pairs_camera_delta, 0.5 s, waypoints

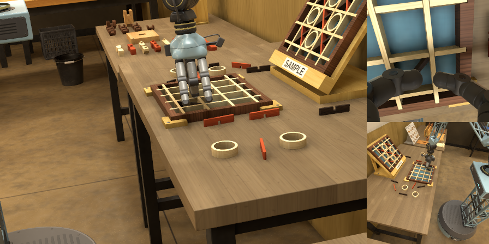R 32 -76 1566, 14 96 24, 4 24 -97, 13, tips 0 -19 158, 30 124 157, 0 17 160, -30 124 158. Camera 508, -9 -94 -34

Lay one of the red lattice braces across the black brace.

position x=+16 y=+1 z=-25 rotation rx=-4.5 ry=-37.6 rz=-13.3 grip=+1 thumb thumb_x=+0 thumb_y=+0 thumb_z=+0 index index_x=+0 index_y=+1 index_z=-1 middle middle_x=+0 middle_y=+0 middle_z=+0 ring ring_x=+0 ring_y=+1 ring_z=-1
